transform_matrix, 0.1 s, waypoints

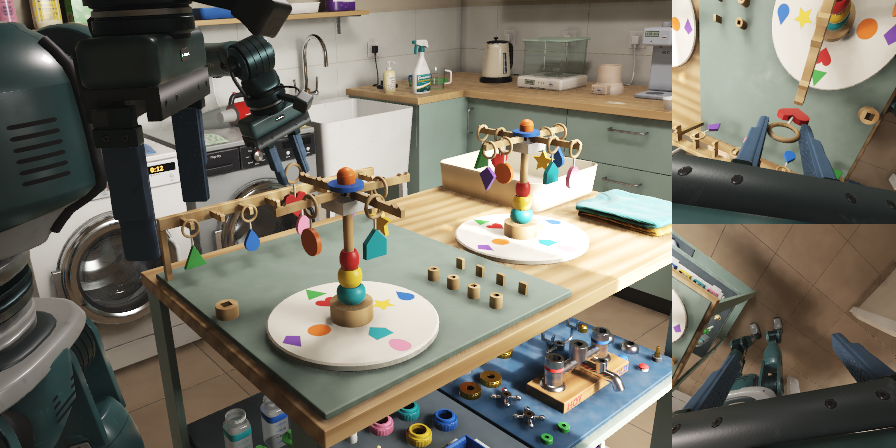R 339 -271 1237, 0 0 -100, 0 -100 0, 110. L 333 363 1094, 23 19 -96, -73 -61 -30, 37. Base. Camera 489 -680 1372, -8 94 -34, 100 6 -5
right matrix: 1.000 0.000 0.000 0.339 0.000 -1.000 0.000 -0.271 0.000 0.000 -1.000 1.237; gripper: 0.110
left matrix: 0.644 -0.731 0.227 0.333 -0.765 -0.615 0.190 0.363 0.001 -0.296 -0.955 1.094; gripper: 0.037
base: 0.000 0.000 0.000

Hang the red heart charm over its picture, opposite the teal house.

right matrix: 1.000 -0.001 0.000 0.339 -0.001 -1.000 0.000 -0.271 0.000 0.000 -1.000 1.237
left matrix: 0.637 -0.738 0.222 0.338 -0.771 -0.610 0.185 0.346 -0.001 -0.289 -0.957 1.097; gripper: 0.031
